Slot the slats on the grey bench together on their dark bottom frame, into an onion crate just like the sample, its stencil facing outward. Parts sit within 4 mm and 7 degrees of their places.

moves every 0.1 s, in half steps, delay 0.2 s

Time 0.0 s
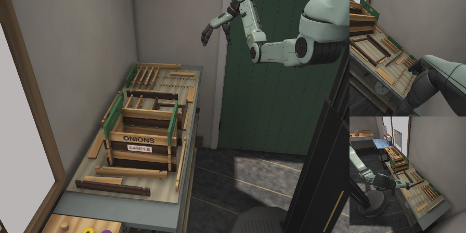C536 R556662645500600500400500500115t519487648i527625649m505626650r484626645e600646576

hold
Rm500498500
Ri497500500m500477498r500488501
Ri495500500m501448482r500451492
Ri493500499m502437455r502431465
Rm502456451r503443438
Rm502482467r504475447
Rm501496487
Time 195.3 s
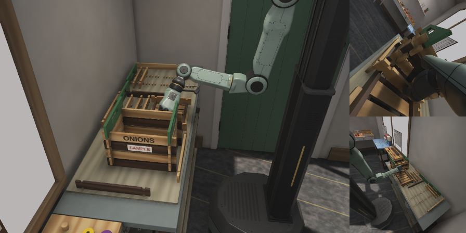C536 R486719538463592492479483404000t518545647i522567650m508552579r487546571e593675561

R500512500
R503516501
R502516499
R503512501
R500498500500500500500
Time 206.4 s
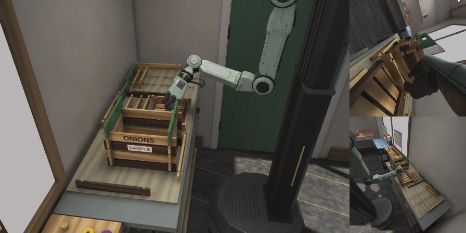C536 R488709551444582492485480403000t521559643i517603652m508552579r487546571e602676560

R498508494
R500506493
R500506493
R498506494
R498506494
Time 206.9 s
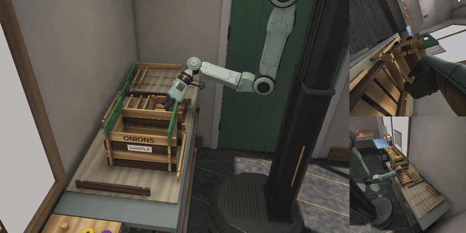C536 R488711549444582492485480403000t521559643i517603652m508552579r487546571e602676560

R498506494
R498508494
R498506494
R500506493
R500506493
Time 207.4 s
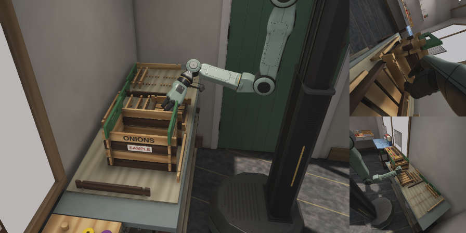C536 R488713547444582492485480403000t521559643i517603652m508552579r487546571e603676559

R498506494
R499504496
R499504496
R499504496
R499504496
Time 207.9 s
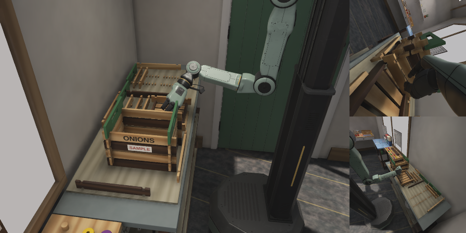C536 R487714546444582492485480403000t521559643i517603652m508552579r487546571e603676559

R499504496
R499504496
R499504498
hold
hold
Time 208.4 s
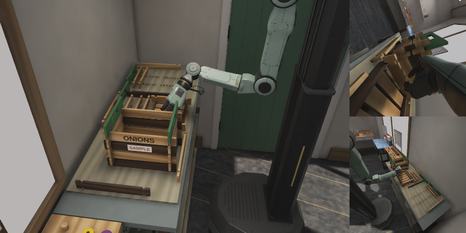C536 R487716545444582492485480403000t521559643i517603652m508552579r487546571e603676559

R501492504t499488505i501508499m500500506r500501504
R502482511t498485506i502510498m499500511r500503509
R504474519i502505498
R504470524i501496499
R501474516498504494500i500492500
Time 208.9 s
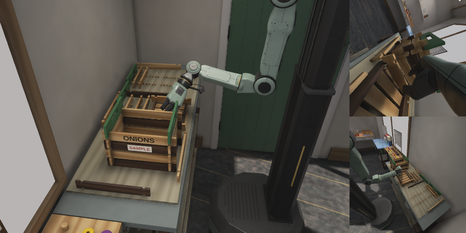C536 R488712547444582492485479403017t519545648i519611650m508552588r487548579e603676559

R498482504497512488500i500490500
R496492498495518482500i500490500
R496500498493522476500i500490500
R496506498490528471500i500490500
R494512499489532469500i500490500
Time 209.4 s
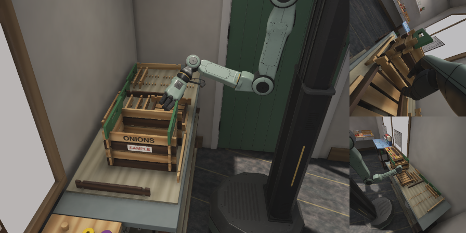C536 R488709549455589494470479407011t519544649i519596650m507552589r487549580e600676560

R494516502487532467500i500489500
R496516501488532465500t500498500i501489500
R496516501488532465500i501489500
R494516502489532466500i501489500
R494518502489534466500i501493500
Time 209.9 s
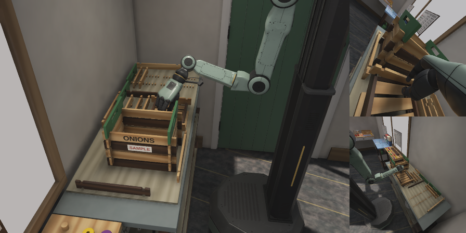C536 R488713549484598493437484424004t519542649i520579651m508552589r487549580e595675561

R494518502487534467500i501493500
R494518502489532469500t501503499i501496499
R494514502490528471500t501509498i501491497m500500497r500500498
R497514502492524474500t500499500i500499500m501500500r500499500
R497512502493522478500t500501499i500496499m501500500r500500499
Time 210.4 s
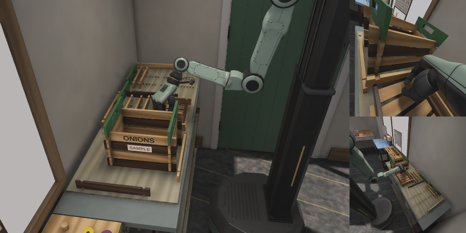C536 R487718549512598483415501448000t520545648i522567649m507552589r487549579e587674562

R498512501494516485500t500505498i501492498m500500497r500500497
R499514503498510489500t501509497i502490496
R501516502499504496500t501507498i501494498m500500496r500500496
R500518500t500496502i499507502m500500504r500500503
R500516500
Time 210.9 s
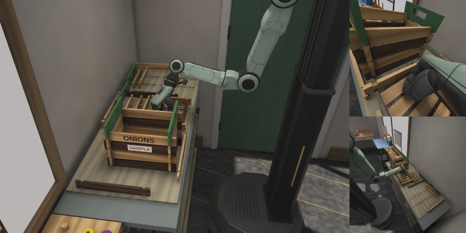C536 R487722549522595476409511459000t520548647i523562648m508552585r487548575e584674563

R500512500r500500504
R500510500
R500506500
R501504502
R501504504
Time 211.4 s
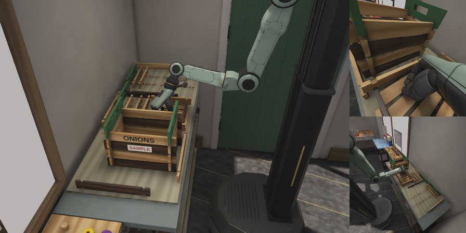C536 R487725549522595476409511459000t520544649i522568650m508552590r487548580e584674563

R502504506
R501502504
R502498503
R501492502
R500482500
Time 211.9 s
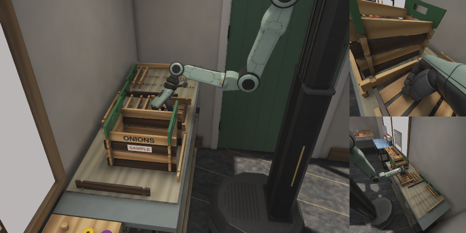C536 R487725550522595476409511459000t520544649i522569650m508552590r487548580e585674563

R500476500
R500484500
hold
hold
hold
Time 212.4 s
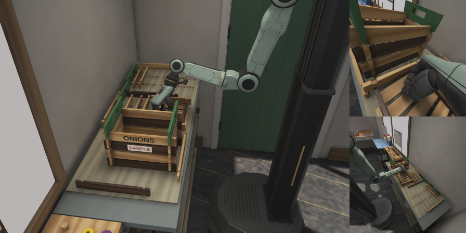C536 R488721550522595476409511459000t520544649i522569650m508552590r487548580e584674563

R498480501497500502500t500496500i499503500
R498458501495500506500t500495500i499505500
R495438503491498516500
R494424502487496523500
R492410491488496525500
R490404478494496523500
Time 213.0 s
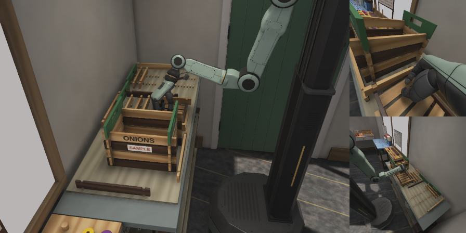C536 R486711551514595472409501458005t519539649i521573650m508552590r487548580e586674564

R486406454506496513500
R484414431517500500500
R481428416523504491500
R481440411524506486500
R479450405522512483500
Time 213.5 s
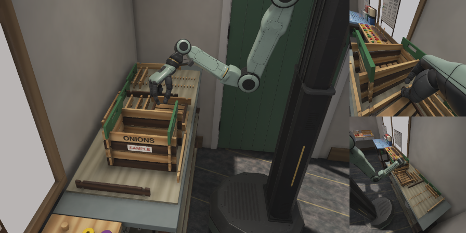C536 R482686539503597477411492456005t519539649i521574650m508552590r487548580e580673561

R478458397518516480500
R478468389514520481500
R478478387509524482500
R483492386506526484500
R488502387504528488500
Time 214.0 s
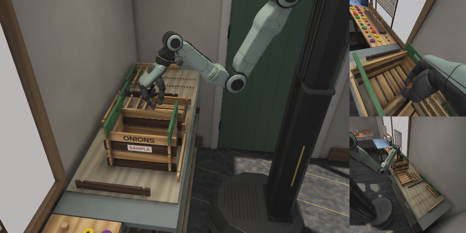C536 R477675512518598493406516470005t519539649i521574650m508552590r487548580e559664545

R495514387507526493500
R502526390509522496500
R513540392516518501500
R524552397523512506500
R537562405531504510500
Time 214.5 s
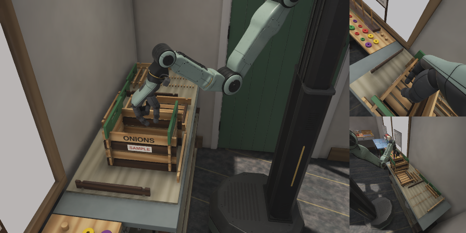C536 R476678481527596495404526495005t519539649i521574650m508552590r487548580e555656526

R547570417536500514500
R556578433538498517500
R559584452538500520500
R560584478533504523500
R557580502524508525500
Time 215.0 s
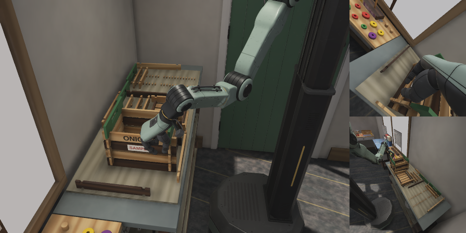C536 R488697459516595526401515506005t519539649i521574650m508552590r487548580e565654509

R551572518519510524500
R542560527514510520500
R530546526509508516500
R521532520505506511500
R512518511505504507500
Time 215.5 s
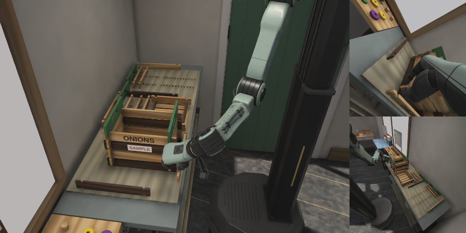C536 R501716462499590544402492515005t519539649i521574650m508552590r487548580e576659510

hold
R500500500500500500500
hold
hold
R499500496
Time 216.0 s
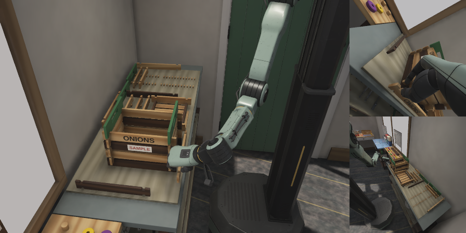C536 R503719464496589546402487517005t519539649i521574650m508552590r487548580e577659510

R498502489498500501500
R498508489
R499514496
R500520500
R501524502
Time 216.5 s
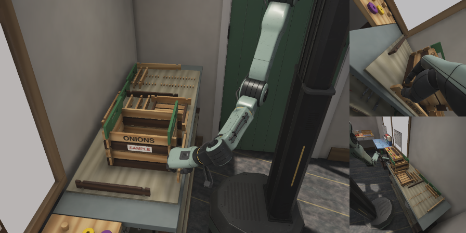C536 R502721462496589546402486517005t519539649i521574650m508552590r487548580e577658509

R500522500
R500516500
R500510500
hold
hold
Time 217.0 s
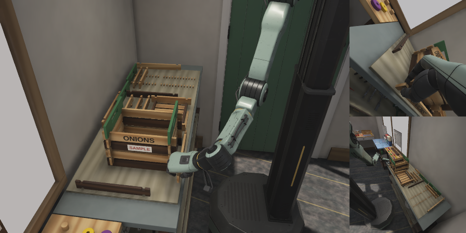C536 R502726462496589546402487517005t519539649i521574650m508552590r487548580e576657508

Rt500501500i500499500
Rt500505500i501496500
Ri501495500
Rt500505500i501495500
Rt500505500i500495500
Rt500504499i500496499m500500499
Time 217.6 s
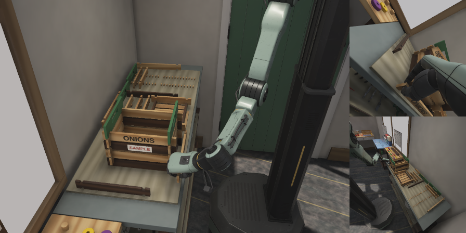C536 R502726462496589546402487517000t520543649i522570650m508552590r487548580e576657508

Rt501510496i501490496m500500497r500500497
Rt502516494i503484494m500500496r500500496
Ri503485494m500500496
Rt502516494i503484494m500500496r500500497
Rm500500496r500500497
